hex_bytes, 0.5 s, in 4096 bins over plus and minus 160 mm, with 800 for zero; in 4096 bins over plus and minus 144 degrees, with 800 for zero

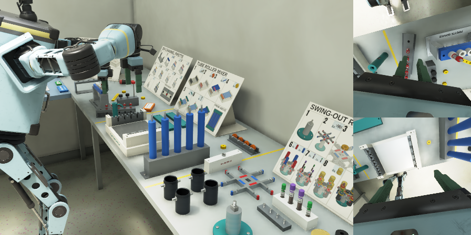R -174 414 1353, 0 100 0, 45 0 -89, 110. L -379 572 1774, -1 100 1, -2 -1 100, 26. Base. Camera 1508, 0 38 93, 100 0 0

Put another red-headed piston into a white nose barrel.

8008008008008008000007DA777A0980180079CC26800800800
